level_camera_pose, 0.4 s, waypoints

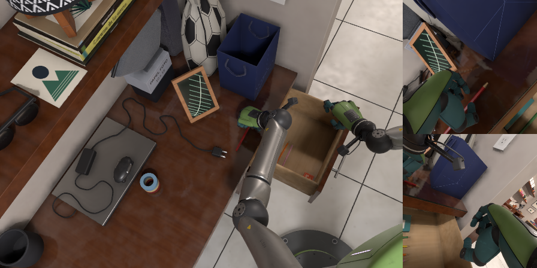R 332 1144 537, -19 91 38, -41 -42 81, 14, tips 18 26 106, 17 67 107, 6 44 74, -9 40 66, -21 39 59. L 61 1205 542, -10 99 -4, 72 4 -70, 10, tips 17 -29 106, 18 -65 108, 6 -43 74, -10 -40 66, -22 -39 60. Camera 1447, -9 92 39, 100 10 0
R583786384481591538459458581014t500500500i500500500m500500500r500500500l500500500 L515801386490599496572504430010t500500500i500500500m500500500r500500500l500500500

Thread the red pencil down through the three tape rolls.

L515805385490599495572504430010t500501499m499500500r499500500l501500500
